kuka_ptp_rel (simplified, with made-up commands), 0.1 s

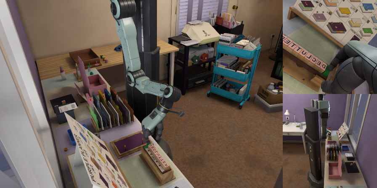R joints -58 7 97 -38 -105 87, 414 305 109, 0 0 -100, 78 -62 0, 18, tips 19 30 148, 20 82 150, 8 51 89, -14 49 80. Torso joints 715. Base. Camera 1169 617 888, -77 -37 -52, -42 91 -4

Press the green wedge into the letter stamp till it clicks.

PTP_REL {A1 -0.07, A2 0.01, A3 -0.43, A4 0.06, A5 0.27, A6 0.31}
GRIP(17.6)
